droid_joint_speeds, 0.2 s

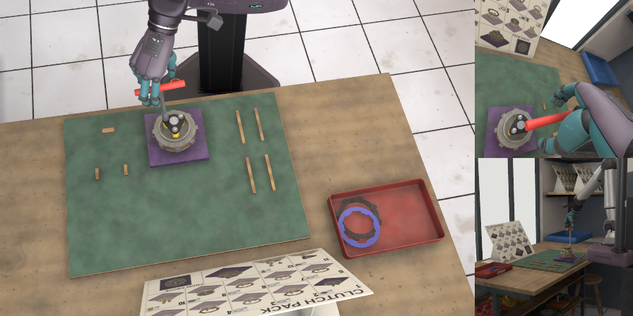R joints 6 5 -13 120 -10 19 15, 472 -130 1060, -1 0 -100, 91 -42 -1, 66, tips 15 6 124, 24 88 126, 6 87 126, -10 41 64, -22 40 57. Torso joints 706. Base. Camera 1056 -9 1949, -42 4 -90, 0 100 4

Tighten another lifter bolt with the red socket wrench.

[-1.07, 0.12, -0.82, -0.09, -1.02, 0.47, 1.95, 0.31, 0.000, 0.000, 0.000, 0.000, 0.000, 0.000, 0.000, 0.000, 0.000, 0.000, 0.000, 0.006, 0.000, 0.000, 0.006, 0.000, 0.000, 0.000, 0.00]
